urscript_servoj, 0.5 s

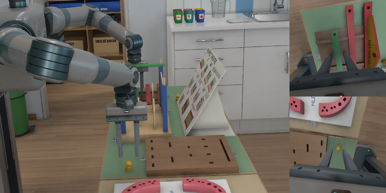R joints 104 65 -124 129 -99 69 -26, 446 -346 41, 0 1 -100, -100 0 0, 41. L joints 84 71 -106 119 77 -73 -40, 467 413 -3, 0 0 -100, 100 0 0, 45. Torso joints 660. Base. Camera 501 -1658 660, 0 95 -31, 100 -2 -4
servoj([1.8113, 1.1280, -2.1620, 2.2440, -1.7251, 1.2113, -0.4549]) # right
rq_move(173) # right
servoj([1.4692, 1.2467, -1.8454, 2.0804, 1.3513, -1.2655, -0.7009]) # left
rq_move(166) # left
set_torso([0.660])
set_base([0.000, 0.000, 0.0000])

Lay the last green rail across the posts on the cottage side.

servoj([1.4692, 1.2465, -1.8447, 2.0790, 1.3531, -1.2663, -0.7025]) # left
rq_move(255) # left
set_base([0.000, 0.000, 0.0003])
